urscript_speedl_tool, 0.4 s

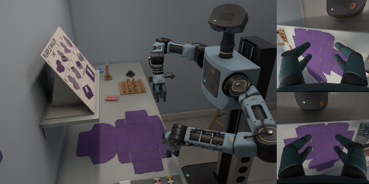R 93 671 1125, 4 96 -29, 13 -29 -95, 59, tips 19 -36 131, 19 39 131, -19 39 131, -19 -39 131. L 117 766 848, -8 79 61, 10 62 -78, 60, tips 19 37 131, 19 -39 132, -19 -39 132, -19 39 131. Base. Camera 1620, -2 49 87, 100 4 0

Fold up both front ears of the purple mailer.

speedl(in_tool([-0.015, -0.139, 0.054, -0.37, -0.02, -0.01]), a=5) # right
rq_move(152) # right
set_thumb([0.000, 0.007, 0.000]) # right
set_index([0.000, -0.006, 0.000]) # right
set_middle([0.000, -0.006, 0.000]) # right
set_ring([0.000, 0.006, 0.000]) # right
speedl(in_tool([0.000, 0.000, 0.000, 0.00, 0.00, 0.00]), a=5) # left
rq_move(151) # left
set_thumb([0.000, -0.005, 0.000]) # left
set_index([0.000, 0.005, 0.000]) # left
set_middle([0.000, 0.005, 0.000]) # left
set_ring([0.000, -0.008, 0.000]) # left
set_base([0.000, 0.000, 0.000])
